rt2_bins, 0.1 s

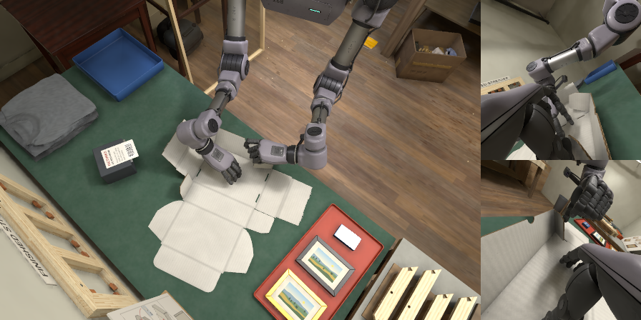R 541 -80 15, 2 2 -100, 7 100 2, 96, tips 16 -9 123, 26 106 124, 5 108 125, -16 106 122, -39 101 104. L 487 11 91, 7 -57 -82, -16 80 -58, 32, tips 16 -14 110, 24 -79 112, 5 -44 74, -11 -40 66, -27 -38 60. Base. Camera 965 111 1047, -41 -13 -90, -35 94 3

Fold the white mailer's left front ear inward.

0 128 128 128 128 128 128 28 128 128 128 128 128 128 128 128 128 128 128 128 128 128 128 135 140 136 135 127 138 167 128 129 129 128 128 128 128 128 128 128 128 128 128 128 128 128 128 128
